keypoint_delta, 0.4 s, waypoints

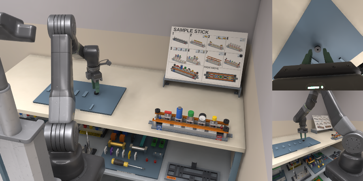R -235 884 1401, 0 100 0, 48 0 -88, 37. Base. Camera 933, -1 54 84, 100 1 0

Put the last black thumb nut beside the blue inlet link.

R501524500
